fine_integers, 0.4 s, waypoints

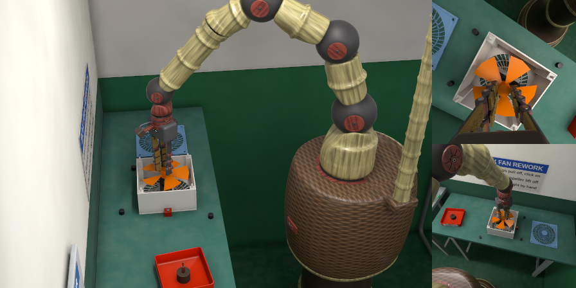R 510 -295 115, 0 1 -100, -31 95 1, 26. Base. Camera 962 1227 1344, -31 -75 -59, -92 38 0
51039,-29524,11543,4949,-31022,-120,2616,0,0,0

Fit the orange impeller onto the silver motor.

51022,-29512,10787,4948,-31019,-107,1672,-8,3,0
